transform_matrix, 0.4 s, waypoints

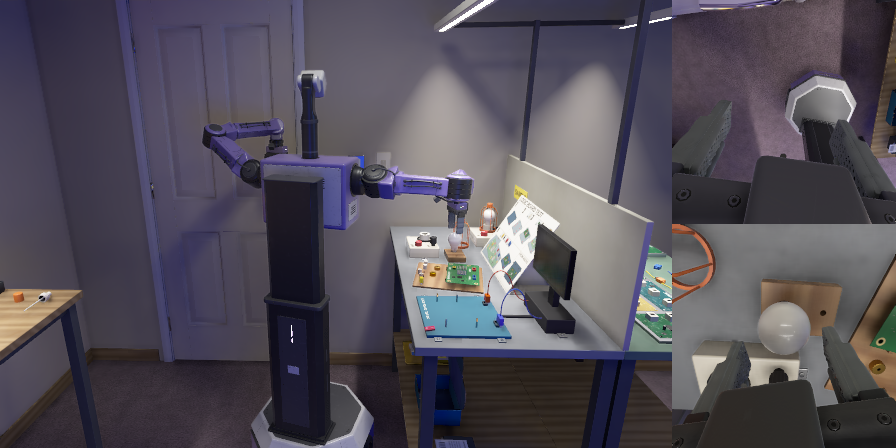R 422 -512 129, 1 -1 -100, -86 -51 0, 69. L 471 350 324, 0 0 -100, 0 -100 0, 94. Base. Camera -1538 -665 731, 90 32 -29, 33 -94 -1
right matrix: 0.512 -0.859 0.005 0.422 -0.859 -0.512 -0.006 -0.512 0.008 -0.002 -1.000 0.129; gripper: 0.069
left matrix: 1.000 0.000 0.000 0.471 0.000 -1.000 0.000 0.350 0.000 0.000 -1.000 0.324; gripper: 0.094
base: 0.000 0.000 0.000

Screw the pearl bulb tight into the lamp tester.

right matrix: 0.512 -0.859 0.007 0.423 -0.859 -0.512 -0.005 -0.512 0.008 -0.003 -1.000 0.072
